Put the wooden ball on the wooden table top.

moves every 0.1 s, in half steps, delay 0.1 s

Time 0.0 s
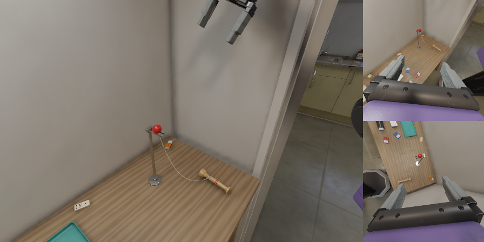C531 R522513387453588497435467568094e593480319 L491527256498553585598516492094e558518162

hold
R496508498498502501500
R489518497495504503500
R478540495488508507500
R467560492483512511500
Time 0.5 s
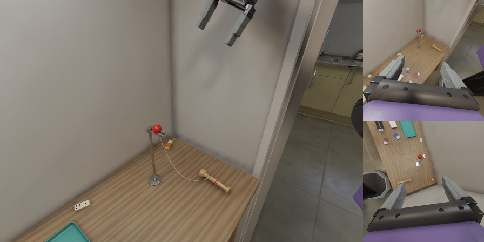C531 R521515386451587497436467570094e593480319 L492527256498553585598516492094e558518162

R457582487478516514500
R449594482474522516500e489502505
R445602480473526517500
R446604477474528519500
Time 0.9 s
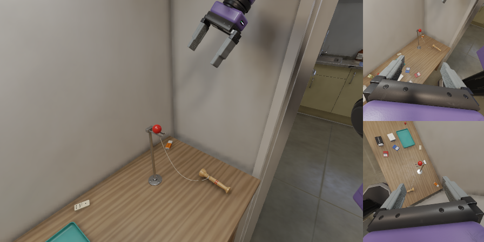C531 R513529384443582490447473580094e590481319 L491527256498553585598516492094e558518162

R448602476476530517500e486504504
R450598472477532516500e489502505
R452594471479536515500
R453590473481536514500
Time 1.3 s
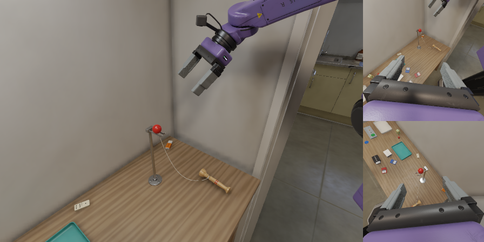C531 R503547380433574490465481592094e588482320 L491527256498553585598516492094e558518162

R454586475484538512500
R454580475483538511500e479506511
R456574478485538509500e482504520
R460564480484536508500e485502528
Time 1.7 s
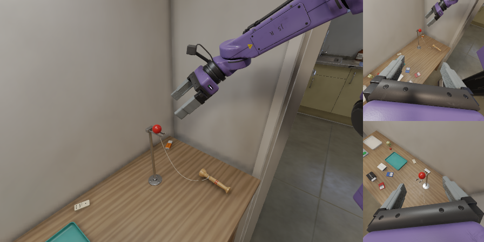C531 R495563375427568499489490599094e583483321 L491527256498553585598516492094e558518162

R464554484487532506500e481504523
R468542489489528505500e480504522
R474530492493522504500e483504515
R483520496495516503500e487506506
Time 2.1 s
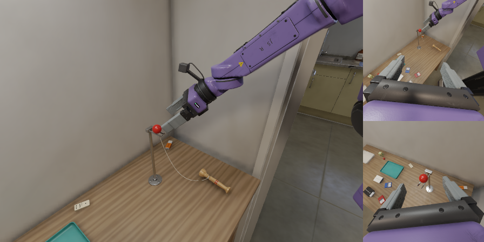C531 R488572373425566508509498600094e580484325 L491527256498553585598516492094e558518162

R491510496
R496504500498504501500
hold
hold
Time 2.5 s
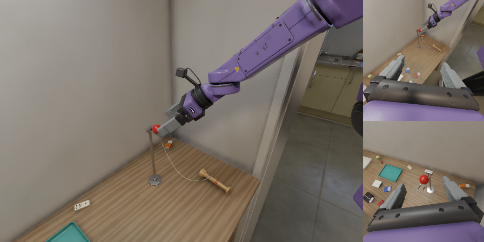C531 R487574372425565511514500599094e578485326 L491527256498553585598516492094e558518162

R498500501500500500491
R493504500
R485510502500500500475
R474520504
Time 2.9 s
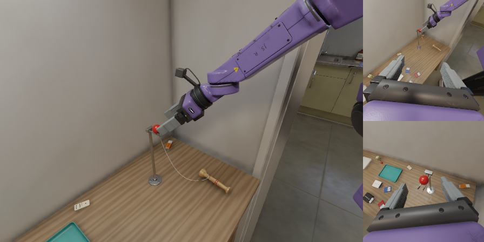C531 R486575372425565511514500599071e578485326 L492527256498553585598516492094e558518162

R466524507500500500489
R466526507
R473522505500500500495
R480516503
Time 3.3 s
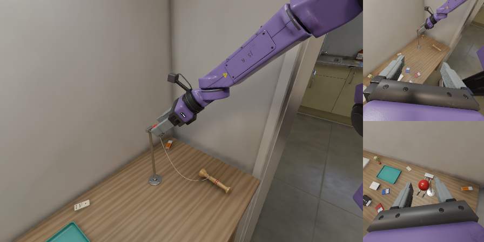C531 R480579374425565511514500599051e572488328 L491527256498553585598516492094e558518162

R487510501
R493506500
hold
hold
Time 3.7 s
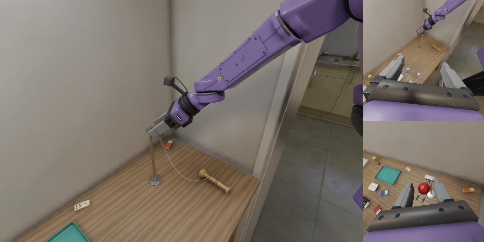C531 R478581374425565511514500599051e569490329 L491527256498553585598516492094e558518162

R500500500500500500460
R500500500500500500460
R500500500500500500460
hold
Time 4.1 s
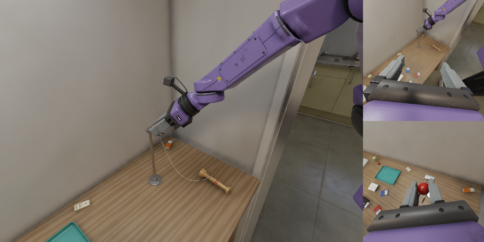C531 R478581374425565511514500599028e569490329 L491527256498553585598516492094e558518162

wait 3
R503488498
R510478494
R525470480500498500500e533480482
R543474467e543476471
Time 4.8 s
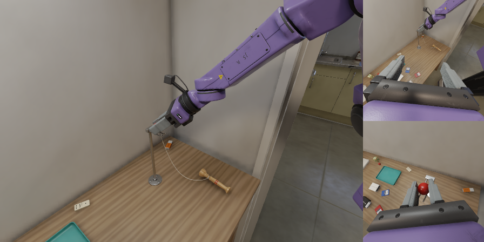C531 R479579373425565511514500599028e570489329 L491527256498553585598516492094e558518162

R555486456499496498500e550474478
R556502454499494498500e545478486
R545510463499494498500e534484493
R532512476e521490496
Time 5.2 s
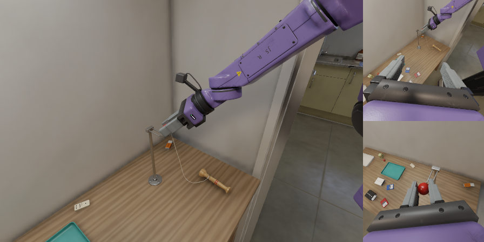C531 R488577365425565509512500599028e578485325 L492527256498553585598516492094e558518162

R516508488
hold
hold
hold
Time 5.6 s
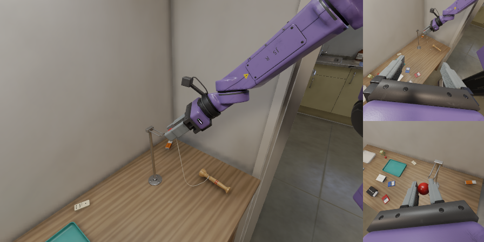C531 R491578363425566508511500599028e581484324 L491527256498553585598516492094e558518162

R500500500
hold
hold
hold
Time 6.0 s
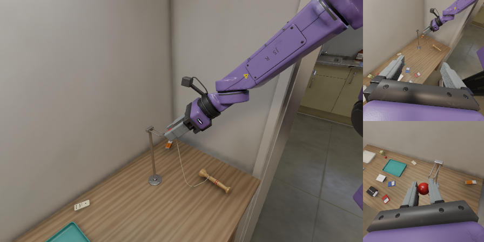C531 R491578363425566508511500599028e581484324 L491527256498553585598516492094e558518162

hold
hold
hold
hold
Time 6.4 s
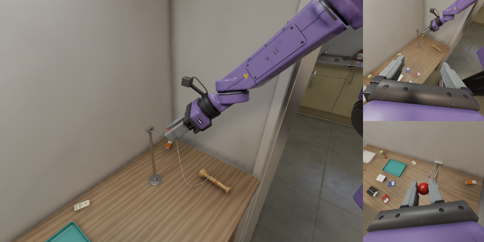C531 R491578363425566508511500599028e581484324 L491527256498553585598516492094e558518162

hold
hold
hold
hold
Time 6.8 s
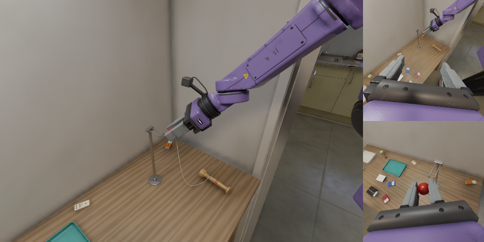C531 R491578363425566508511500599028e581484324 L491527256498553585598516492094e558518162

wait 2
R500502500502498499500
R500516493502496499500
R498534485501492497500
R495562473500486496500e459520514
R493586462500480496500e441532518
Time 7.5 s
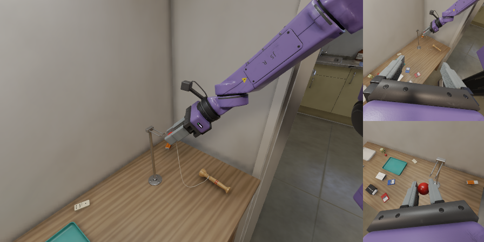C531 R491582362426567506508499600028e579485323 L492527256498553585598516492094e558518162

R493606455500476496500e429542525
R493612455500474496500e421552525
R493614455500474496500e420560523
R494616457501474497500
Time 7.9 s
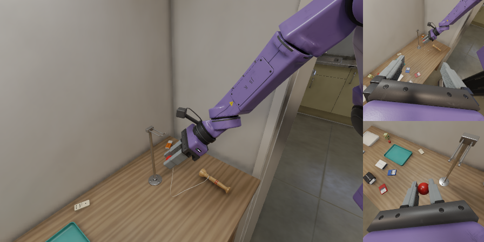C531 R489600354428569495493500600028e567491327 L491527256498553585598516492094e558518162

R495618461501474497500
R497618464501474497500
R497614472501474497500
R500610477501476497500e444590520
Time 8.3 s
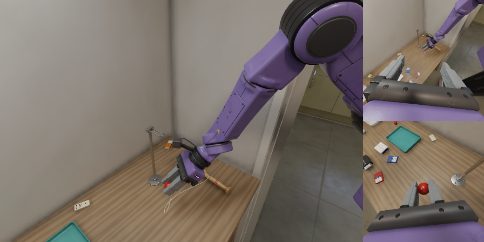C531 R487622347431570484477499597028e553505331 L491527256498553585598516492094e558518162

R500594486499478498500e455582518
R501578490499482498500
R501554497500488500500
R501538497500492500500
